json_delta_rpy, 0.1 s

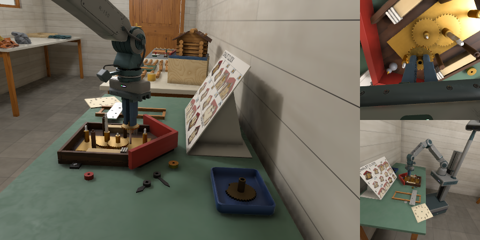R 605 36 908, 0 1 -100, -56 83 1, 11. Base. Camera 414 -680 1186, 41 84 -35, 91 -42 5

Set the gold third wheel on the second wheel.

{"arm": {"position": {"x": 0.1, "y": -0.4, "z": -5.8}, "grip": 0.00}}
